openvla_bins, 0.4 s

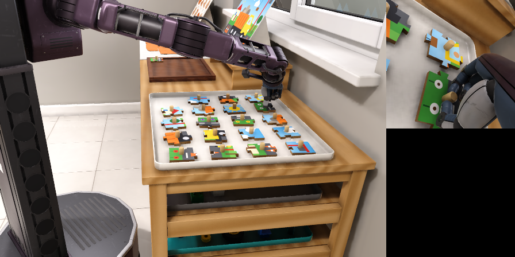R 238 -72 1107, -2 90 43, 27 -41 87, 3, tips 15 27 90, 16 48 91, 6 37 61, -8 34 54, -18 33 49. Base. Camera 1161, 2 -90 -43

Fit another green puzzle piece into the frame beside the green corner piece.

108 92 126 128 128 128 0 128 130 127 128 126 128 128 128 126 128 128 127 128 128 127 128 128 128
